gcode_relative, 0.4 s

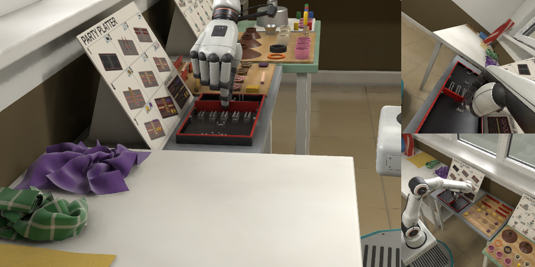R 552 108 778, 0 8 -100, 1 100 8, 0, tips 22 57 176, 23 77 178, 9 64 89, -15 61 79, -31 60 72. Base. Camera 168 1582 1266, 27 -89 -35, -96 -28 -4

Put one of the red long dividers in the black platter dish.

G91 G1 X0.1 Y-0.2 Z-5.8
